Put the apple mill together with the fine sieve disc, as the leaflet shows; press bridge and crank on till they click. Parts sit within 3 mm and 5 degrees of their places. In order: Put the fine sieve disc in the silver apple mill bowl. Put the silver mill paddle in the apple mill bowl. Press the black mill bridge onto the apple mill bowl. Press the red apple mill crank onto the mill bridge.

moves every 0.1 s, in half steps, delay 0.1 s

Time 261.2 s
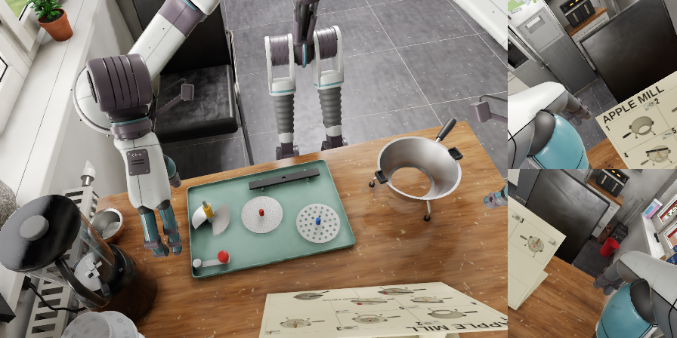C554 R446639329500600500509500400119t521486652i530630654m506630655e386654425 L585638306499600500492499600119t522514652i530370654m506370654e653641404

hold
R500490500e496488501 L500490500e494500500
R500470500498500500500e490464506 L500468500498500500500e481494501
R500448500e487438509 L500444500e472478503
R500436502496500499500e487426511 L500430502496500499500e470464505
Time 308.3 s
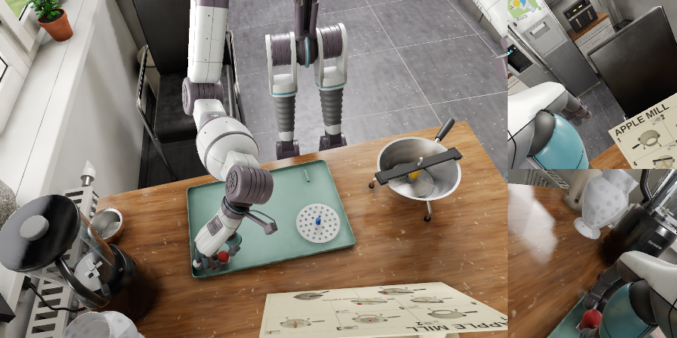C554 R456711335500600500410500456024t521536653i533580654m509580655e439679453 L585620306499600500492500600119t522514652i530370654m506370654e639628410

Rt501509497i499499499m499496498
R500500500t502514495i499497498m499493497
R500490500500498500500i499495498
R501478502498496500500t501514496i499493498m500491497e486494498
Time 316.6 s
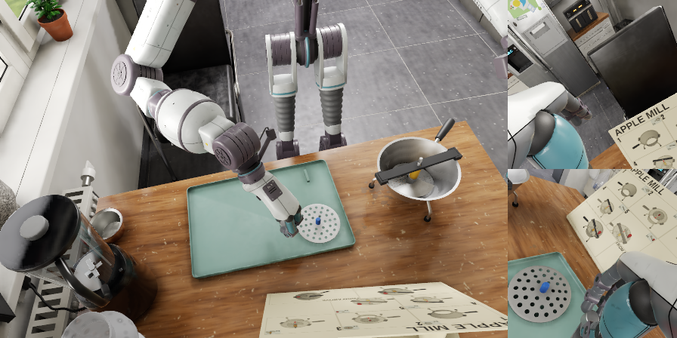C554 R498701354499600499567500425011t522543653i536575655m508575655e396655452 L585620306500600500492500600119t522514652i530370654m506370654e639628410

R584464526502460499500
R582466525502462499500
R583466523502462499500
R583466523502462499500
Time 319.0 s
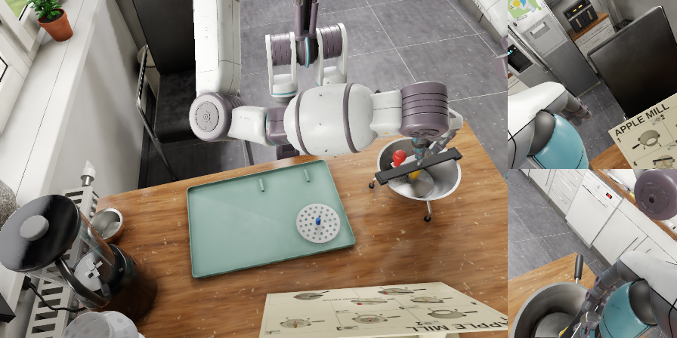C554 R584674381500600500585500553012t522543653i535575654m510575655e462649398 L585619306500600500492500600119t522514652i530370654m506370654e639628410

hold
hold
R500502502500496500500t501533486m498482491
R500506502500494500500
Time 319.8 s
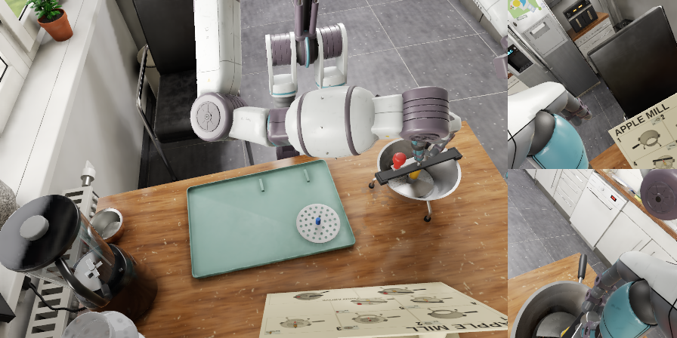C554 R584677381500600500583500556011t522543653i534575654m508575654e463649398 L585620306500600500492500600119t522514652i530370654m506370654e639628410

R500508500m499481490
R500510500
R500508500
R500508500t502535485m500481490
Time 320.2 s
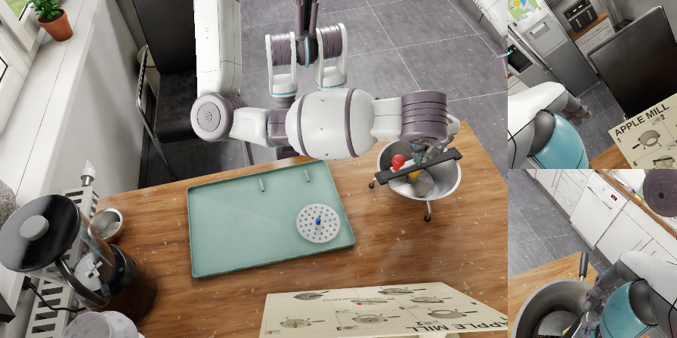C554 R584679381500600500583500556011t522543653i534575654m508574654e462650399 L585619306500600500492500600119t522514652i530370654m506370654e639628410

hold
hold
hold
R500504500
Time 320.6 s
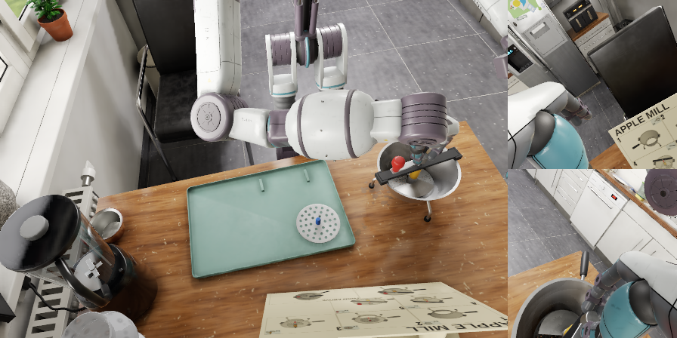C554 R584679381500600500583500556012t522543653i534575654m509575654e462651399 L585620306499600500492500600119t522514652i530370654m506370654e639628410

R500512500
R500516500
R500514500
R500516500
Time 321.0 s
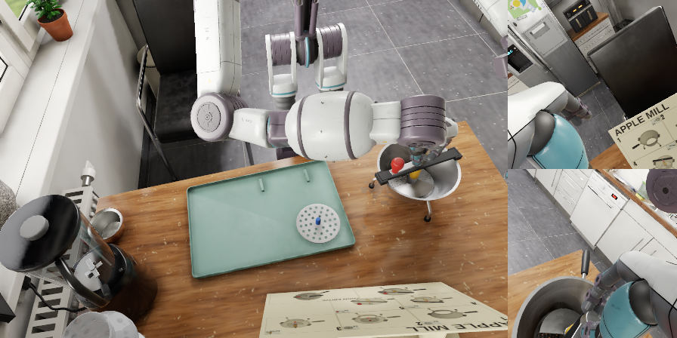C554 R584681381500600500583500556012t522543653i534575654m509575654e462651400 L585619306500600500492500600119t522514652i530370654m506370654e639628410

R500522500t501534485
R500528500
R500532500t504536484m498482492
Rt504537483
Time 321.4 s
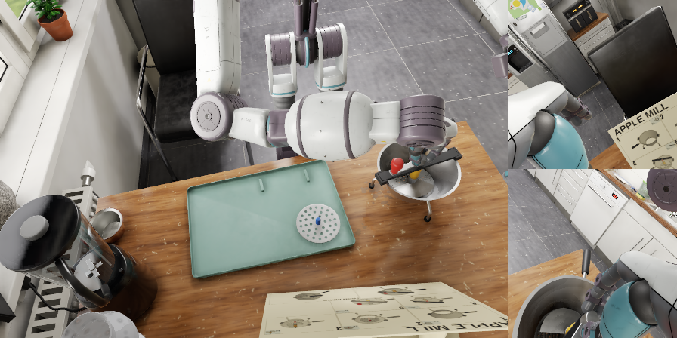C554 R584681381500600499583500556012t522543653i534575654m509575654e462651400 L585620306500600500492500600119t522514652i530370654m506370654e639628411

Rt505539482i496481493m499480491
R502522499t506540481i496480492m500480490
R502514499t506541481i496479492m500479490
R502506500
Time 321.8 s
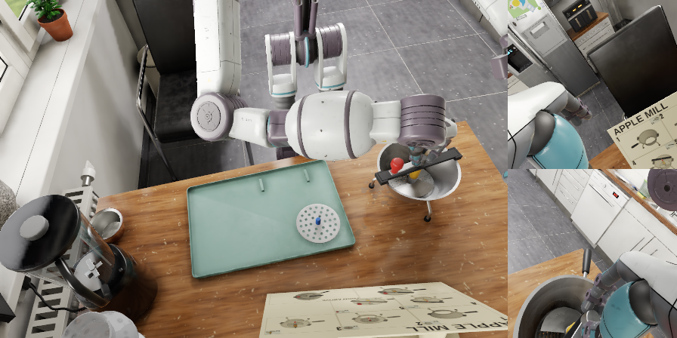C554 R584681381499600499583501556011t522544652i535575654m508575654e462651400 L585620306500600501492499600119t522514652i530370654m506370654e639628411

R502500500t505539481i495480492m499480490
R502496500t505538483i495481493m499480491
R502494500t504536484i495482493m500482491
hold
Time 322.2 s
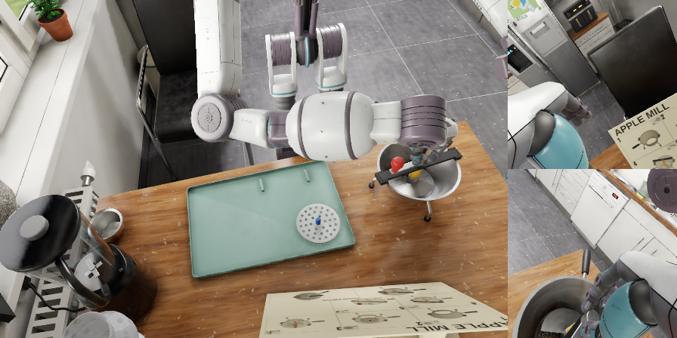C554 R584681381500600500583500556010t522544652i535575655m506574654e462651400 L585620306499600500492500600119t522514652i530370654m506370654e639628410

Rt503534485m501483492
Rt503533486i496482493m500484492
Rt503532486i496483493
Rt502531487i496483494m500484493
R500502500500506500500i496484494m501485493
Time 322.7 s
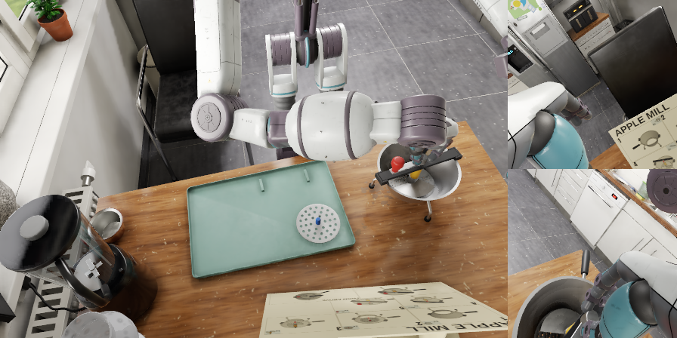C554 R584681381500600500583500556011t522544653i535575655m507574654e462651400 L585619306500600500492500600119t522514652i530370654m506370654e639628410

R500506502500510500500m501484493
R500506502500508500500i496483494
hold
hold
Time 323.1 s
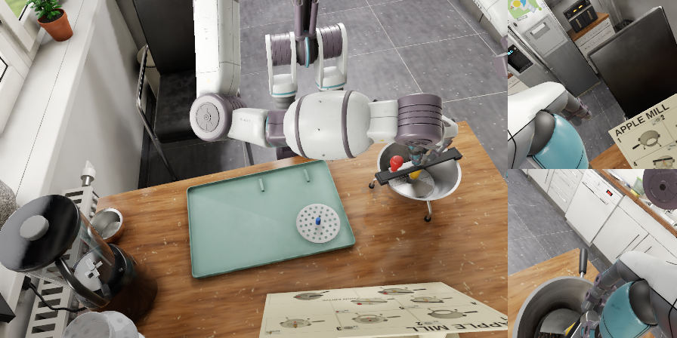C554 R584681381500600500586500551011t522543653i535575655m509575655e461652401 L585619306500600500492500600119t522514652i530370654m506370654e639628410

R500504500t501523492i497488496m499488495
Rt500508498i499496499m500496499
R500502500t500499500i500501500m500501500
R500498500
R500484500i500501500
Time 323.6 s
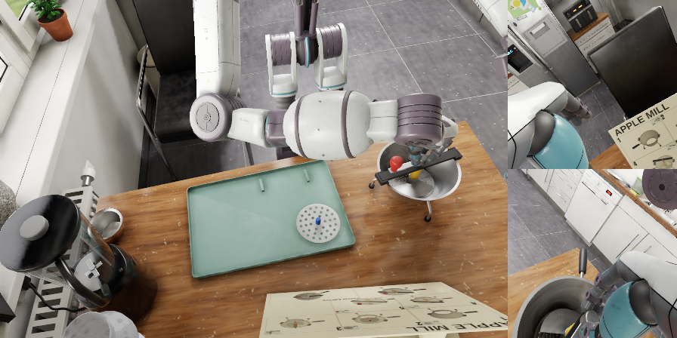C554 R584681381500600500586500551015t522541653i535577655m508576655e461652401 L585620306500600500492500600119t522514652i530370654m506370654e639628410

R500462500t500500499i500501500m500501500
R500440502t500498500i500503500m500503500
R495426505t500493500i499506500m500506500
R481416510t499490500i499509499m500508499
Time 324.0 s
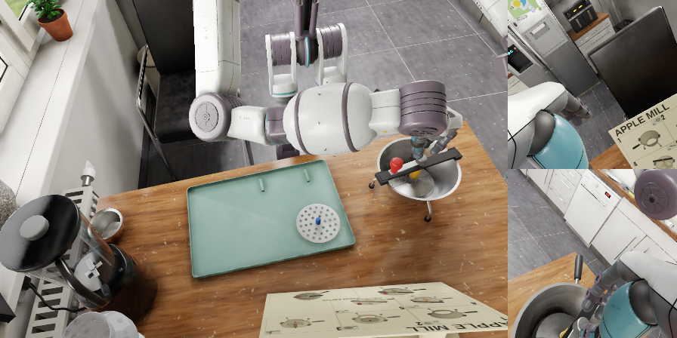C554 R584672382500600499586500552018t522540653i535579655m508578655e462650398 L585619306499600500492500600119t522514652i530370654m506370654e639628410

R465412514t499489500i499510499m501510499
R445422523t499488501i499511500m501511500
R430438532t500488500i499511500m500511500
R427456535t500488500i500511500m500511500
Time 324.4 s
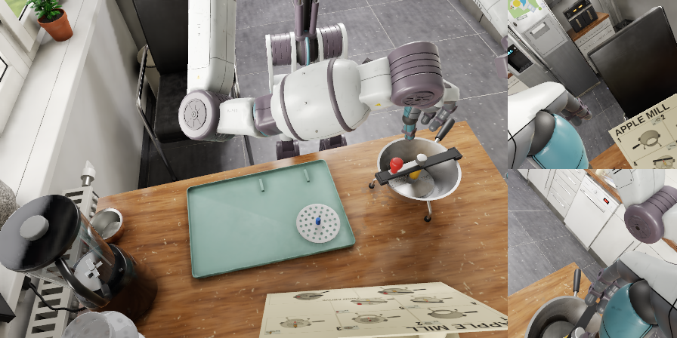C554 R577657384500600499586500551040t521529653i534589654m509588654e457644395 L586619306499600500492500600119t522514652i530370654m506370654e639628410

R432472530t500488500i500511500m500511500
R444484525t500488500i500511500m500511500
R458490518t500488500i500511500m500511500
R477494511t500489500i500510500m500510500
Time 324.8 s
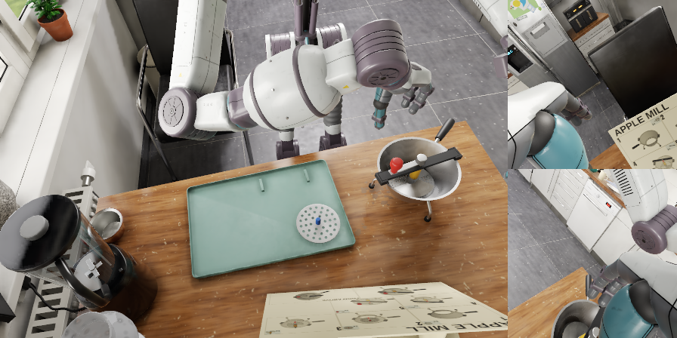C554 R563649391501600499586500551071t521512653i534605654m509604655e445644397 L585619306499600500492500600119t522514652i530370654m506370654e639628410

Rt500493500i500506500m500507500
hold
hold
R500500500500500500500
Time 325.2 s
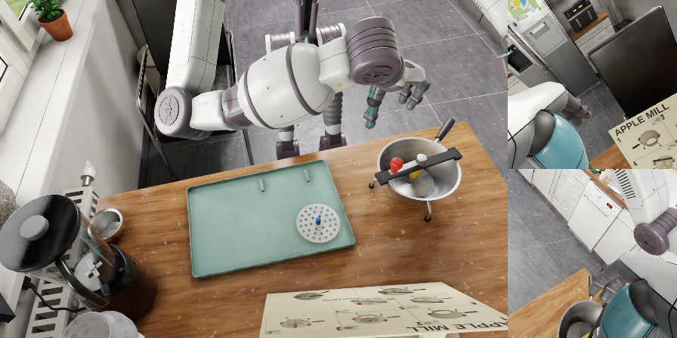C554 R561649392500600500586500552088t521504653i534612654m509612655e442643397 L585620306499600500492500600119t522514652i530370654m506370654e639628410

R500500500
hold
hold
hold
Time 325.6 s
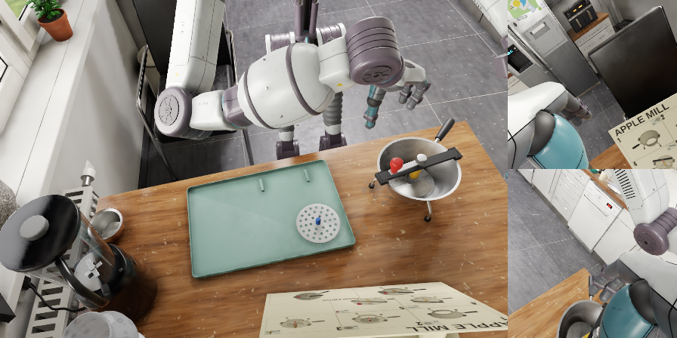C554 R561649392500600500586500552088t521504653i534612654m509612655e443643397 L585619306500600500492500600119t522514652i530370654m506370654e639628410

hold
hold
hold
hold
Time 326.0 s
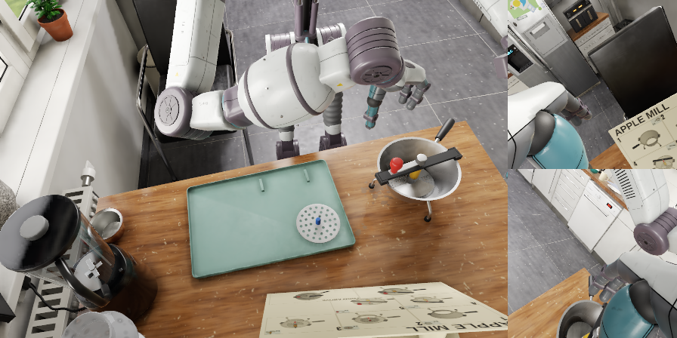C554 R561649392500600500586500552088t521504653i534612654m509612655e443643397 L585620306499600500492500600119t522514652i530370654m506370654e639628410

done
